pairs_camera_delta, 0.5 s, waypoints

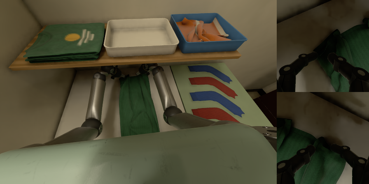R 20 -172 851, -25 7 97, 81 -53 25, 28, tips 0 -24 145, 23 98 133, 0 22 147, -23 103 129. L -153 -145 818, 16 1 99, 91 38 -15, 18, tips 0 19 145, 23 -102 129, 0 -17 147, -23 -102 130. Base. Head -6 59. Camera 1457, 0 -52 -86

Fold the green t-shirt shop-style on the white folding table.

R: position x=+17 y=+2 z=+4 rotation rx=-4.3 ry=-18.6 rz=-26.4 grip=+27 thumb thumb_x=+0 thumb_y=-13 thumb_z=+0 index index_x=+0 index_y=+4 index_z=-4 middle middle_x=+0 middle_y=+13 middle_z=+0 ring ring_x=+0 ring_y=+0 ring_z=+0 | L: position x=+11 y=-2 z=+18 rotation rx=-4.3 ry=+18.5 rz=+25.2 grip=+36 thumb thumb_x=+0 thumb_y=+18 thumb_z=+0 index index_x=+0 index_y=+0 index_z=+0 middle middle_x=+0 middle_y=-17 middle_z=+0 ring ring_x=+0 ring_y=-1 ring_z=-1 | base forward=+0 left=+0 turn_left=+0.0
